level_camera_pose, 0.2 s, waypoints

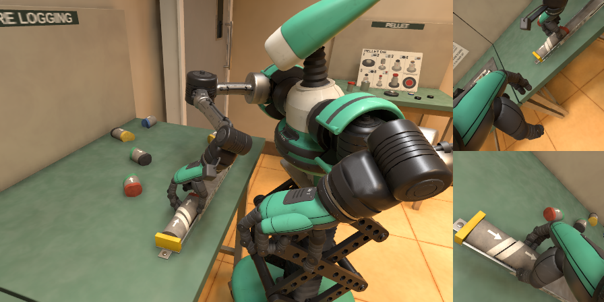R -78 440 553, 0 100 1, -96 0 29, 41, tips 15 19 124, 24 74 126, 6 74 126, -10 43 56, -22 42 51. L 94 316 295, 1 100 1, 89 0 -45, 68, tips 15 -5 125, 24 -88 126, 6 -89 125, -10 -40 66, -22 -39 59. Base. Camera 478, 2 45 89, 100 -4 0
R481610388500600501404500529041t500500500i500500500m500500500r500500500l500500500 L523579324501600501589500455068t500500500i500500500m500500500r500500500l500500500 B500500500

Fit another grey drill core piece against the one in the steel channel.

R480610388500600501404500529026t502529492i499485497m499485495l501499501 L523579324501600500589500455068
